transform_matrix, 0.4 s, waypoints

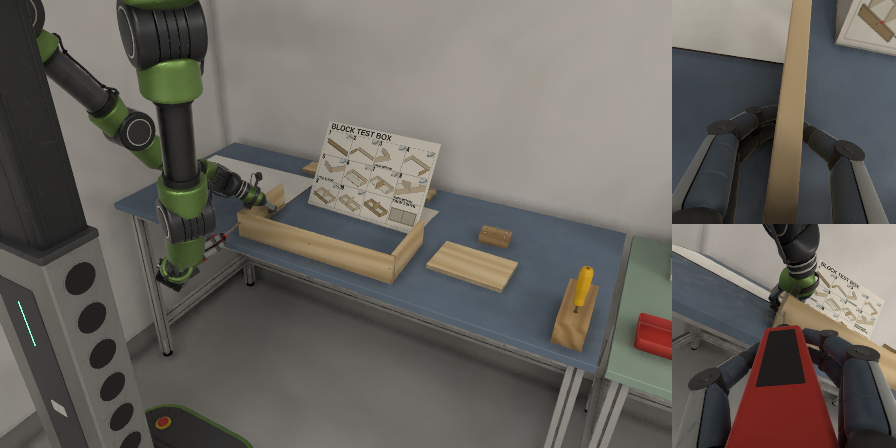R 420 72 47, 100 2 -3, 4 -84 54, 35, tips 0 -26 144, 12 26 145, -12 26 146. L 693 79 27, 65 2 -76, 5 -100 1, 8, tips 0 13 144, 12 -12 146, -12 -13 146. Base. Camera -574 -933 905, 75 44 -50, 50 -86 -1
right matrix: 0.015 0.035 0.999 0.420 0.544 -0.839 0.021 0.072 0.839 0.543 -0.032 0.047; gripper: 0.035; thumb: 0.000 -0.026 0.144; index: 0.012 0.026 0.145; middle: -0.012 0.026 0.146
left matrix: 0.759 0.053 0.649 0.693 0.049 -0.999 0.024 0.079 0.649 0.013 -0.761 0.027; gripper: 0.008; thumb: 0.000 0.013 0.144; index: 0.012 -0.012 0.146; middle: -0.012 -0.013 0.146
base: 0.000 0.000 0.000

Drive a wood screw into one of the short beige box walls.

right matrix: 0.027 0.037 0.999 0.401 0.536 -0.844 0.016 0.071 0.844 0.535 -0.043 0.047; gripper: 0.020; thumb: 0.000 0.015 0.123; index: 0.012 -0.007 0.132; middle: -0.012 -0.007 0.133
left matrix: 0.754 0.053 0.654 0.690 0.052 -0.998 0.020 0.079 0.654 0.019 -0.756 0.027; gripper: 0.000; thumb: 0.000 0.008 0.141; index: 0.012 -0.008 0.145; middle: -0.012 -0.009 0.145
